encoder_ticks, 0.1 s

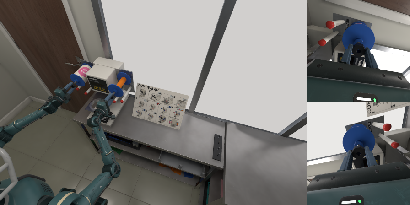R joints 52 12 -32 92 -18 -58 -47, 699 -150 315, 99 -10 0, 0 0 -100, 34. L joints 74 33 -66 85 0 -43 -20, 731 158 315, 99 -10 0, 0 0 100, 34. Torso joints 340. Base. Camera 88 -557 1077, 63 12 -76, 22 -98 3
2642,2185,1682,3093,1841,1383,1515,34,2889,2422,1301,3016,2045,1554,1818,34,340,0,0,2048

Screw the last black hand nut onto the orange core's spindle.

2642,2185,1682,3093,1840,1382,1515,0,2889,2422,1301,3016,2045,1554,1818,0,340,0,0,2048
